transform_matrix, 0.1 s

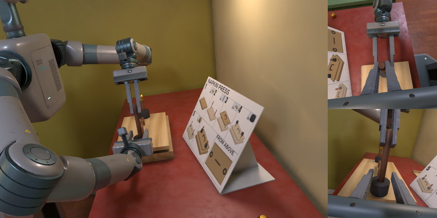R 430 -67 129, 6 99 -11, 100 -6 0, 49. L 432 -46 216, 3 -50 -87, -100 -5 0, 16. Base. Camera 557 -965 565, -2 93 -36, 99 -3 -14
right matrix: 0.004 0.998 0.059 0.430 0.106 -0.059 0.993 -0.067 0.994 0.002 -0.106 0.129; gripper: 0.049
left matrix: 0.043 -0.999 0.026 0.432 -0.866 -0.050 -0.498 -0.046 0.499 -0.001 -0.867 0.216; gripper: 0.016
base: 0.000 0.000 0.000

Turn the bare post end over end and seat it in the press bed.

right matrix: 0.011 0.996 0.085 0.431 0.159 -0.085 0.984 -0.095 0.987 0.002 -0.159 0.139
left matrix: 0.041 -0.999 0.027 0.432 -0.865 -0.050 -0.499 -0.046 0.500 -0.003 -0.866 0.216; gripper: 0.000
